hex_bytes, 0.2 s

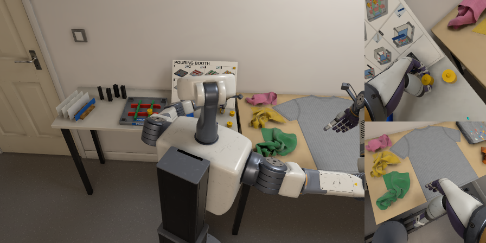R 657 772 865, -54 84 3, 68 42 60, 96, tips 15 -12 123, 21 106 124, 4 106 125, -13 107 122, -28 104 102. L 252 1028 1325, 0 100 0, -8 0 -100, 24, tips 14 -25 125, 24 -64 126, 6 -64 125, -10 -40 63, -21 -39 57. Base. Camera 1846, 0 65 76, 100 1 0

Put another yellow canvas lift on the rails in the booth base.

80080080080080080000080080080080080080080080080080080080080080080072E80072780080078EE6A8097F67F37F680D8008008008008018017EF8087F37E2800800800
